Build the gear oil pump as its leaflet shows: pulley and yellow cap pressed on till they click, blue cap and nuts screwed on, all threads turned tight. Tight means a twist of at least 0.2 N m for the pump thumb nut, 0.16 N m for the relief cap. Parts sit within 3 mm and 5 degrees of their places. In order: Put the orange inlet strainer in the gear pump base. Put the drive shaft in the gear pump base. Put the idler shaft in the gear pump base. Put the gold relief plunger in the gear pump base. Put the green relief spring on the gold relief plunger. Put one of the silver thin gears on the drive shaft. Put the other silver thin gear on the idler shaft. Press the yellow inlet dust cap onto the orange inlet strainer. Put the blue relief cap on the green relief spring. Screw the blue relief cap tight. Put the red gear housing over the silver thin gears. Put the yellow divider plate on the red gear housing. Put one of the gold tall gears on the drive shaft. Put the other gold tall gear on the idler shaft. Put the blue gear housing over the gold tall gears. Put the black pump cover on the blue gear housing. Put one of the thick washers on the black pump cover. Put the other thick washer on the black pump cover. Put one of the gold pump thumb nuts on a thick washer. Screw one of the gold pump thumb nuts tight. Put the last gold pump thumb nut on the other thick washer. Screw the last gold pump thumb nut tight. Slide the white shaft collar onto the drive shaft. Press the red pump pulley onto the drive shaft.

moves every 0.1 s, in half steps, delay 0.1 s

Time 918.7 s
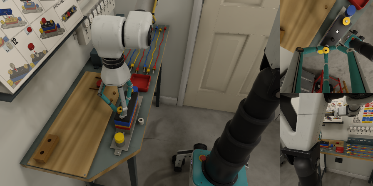C546 R480635359500600500599500486019t500482699i514507699m487507699e520553441

R506508497
R505510498
R504510497
R501510498t500513495i492491496m508491496
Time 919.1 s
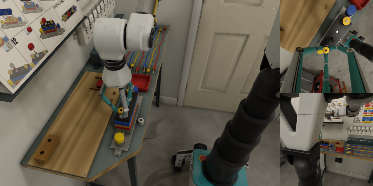C546 R480636359500600500599500487019t500482699i514507699m487507699e520554441

R501510498
R502512496
R502512496
R502510496
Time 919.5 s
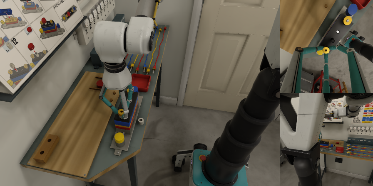C546 R480638359500600500599500487019t500482698i514507699m487507699e520555441

R501508498
hold
Rt500512496m508490496
hold
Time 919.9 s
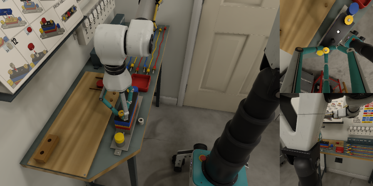C546 R480640359500600500599500487019t500482698i514507699m486507699e520556441

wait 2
R501500498502516501500
R501500498502534501500
R501500498503558499500t500513496m509490495
R501500498503578499500t500515496i490489496m511488495e499508493
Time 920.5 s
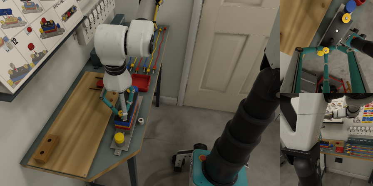C546 R480640359500600501597500475019t500482698i514507699m486507699e520557441

R502500496506600501500t500516495i488488495m513487494
R500498496512614502500i487488494m514487494
R500500496516622504500t500515495
R500500496518626505500
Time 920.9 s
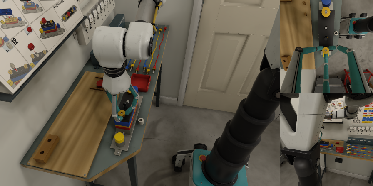C546 R480640359501600506560504420019t500482698i513507699m487507699e520559437

R499500497516626509500
R501500498515626510500e498516470
R500498500511626513500
R502498501508626514500
